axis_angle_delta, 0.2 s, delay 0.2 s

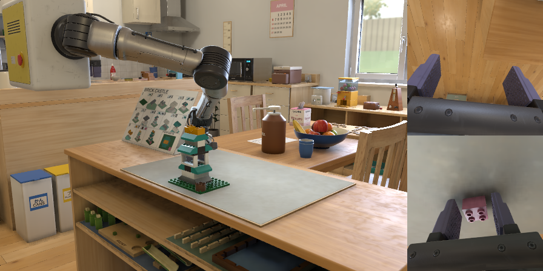R 465 -190 28, -2 16 -99, -100 -8 0, 47. L 372 526 334, 0 0 -100, 0 -100 0, 94. Base. Camera -397 -1330 413, 61 77 -20, 78 -62 -1

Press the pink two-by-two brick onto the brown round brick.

right position: 0.0 0.0 -0.5; rotation: -0.05 -0.99 0.12 0.1; gripper: 1.9
left position: 0.0 0.0 0.0
base: 0.0 0.0 0.0
